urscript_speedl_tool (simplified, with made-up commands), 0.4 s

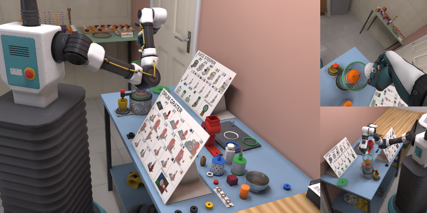R -66 484 1601, 1 100 0, -56 0 83, 6, tips 18 30 107, 18 58 108, 6 45 63, -10 43 56, -22 42 50. Base. Camera 822, 2 45 89, 100 -4 0

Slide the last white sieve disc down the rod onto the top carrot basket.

speedl(in_tool([0.016, -0.003, 0.000, 0.01, 0.00, -0.07]), a=5)
rq_move(255)
set_thumb([0.000, 0.000, 0.000])
set_index([0.000, 0.000, 0.000])
set_middle([0.000, 0.000, 0.000])
set_ring([0.000, 0.000, 0.000])
set_little([0.000, 0.000, 0.000])
set_base([0.000, 0.000, 0.000])
